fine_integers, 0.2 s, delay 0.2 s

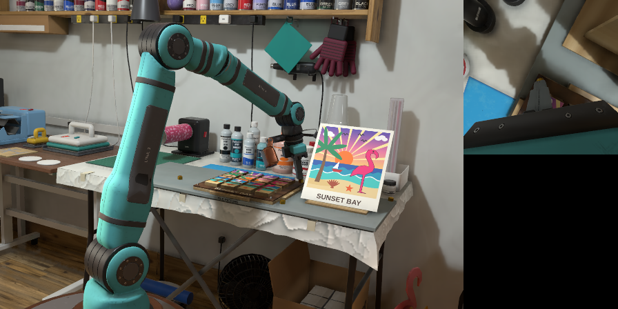R 760 28 57, 22 -10 -97, -42 -91 0, 0. Camera -438 -1140 440, 59 78 -19, 80 -60 5
75967,2781,5696,29947,-6676,3644,0

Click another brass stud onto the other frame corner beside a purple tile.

73410,3717,7745,30387,-5478,3239,3000
